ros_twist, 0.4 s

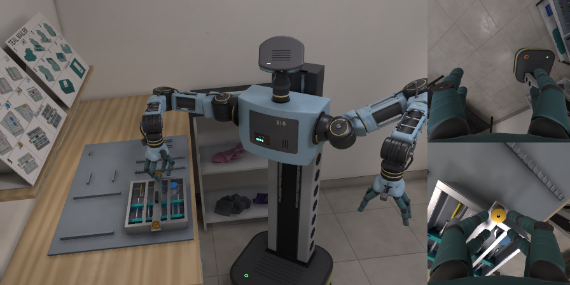R 372 -350 70, 0 0 -100, -97 25 0, 30, tips 18 -23 131, 19 23 131, -19 23 131, -19 -23 131. L 252 441 110, 0 0 -100, 0 -100 0, 112, tips 19 66 131, 19 -66 131, -19 -66 131, -19 66 131. Base. Camera 1334 570 980, -71 -49 -51, -53 84 -6

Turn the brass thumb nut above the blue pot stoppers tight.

right_twist: {linear: {x: -0.019, y: -0.003, z: -0.004}, angular: {x: 0.00, y: 0.00, z: 1.03}}
right_gripper: {position: 0.020}
right_thumb: {thumb_x: 0.000, thumb_y: 0.014, thumb_z: 0.000}
right_index: {index_x: 0.000, index_y: -0.014, index_z: 0.000}
right_middle: {middle_x: 0.000, middle_y: -0.012, middle_z: 0.000}
right_ring: {ring_x: 0.000, ring_y: 0.012, ring_z: 0.000}
left_twist: {linear: {x: 0.000, y: 0.000, z: 0.000}, angular: {x: 0.00, y: 0.00, z: 0.00}}
left_gripper: {position: 0.112}
left_thumb: {thumb_x: 0.000, thumb_y: 0.000, thumb_z: 0.000}
left_index: {index_x: 0.000, index_y: 0.000, index_z: 0.000}
left_middle: {middle_x: 0.000, middle_y: 0.000, middle_z: 0.000}
left_ring: {ring_x: 0.000, ring_y: 0.000, ring_z: 0.000}
cmd_vel: {linear: {x: 0.000, y: 0.000}, angular: {z: 0.000}}
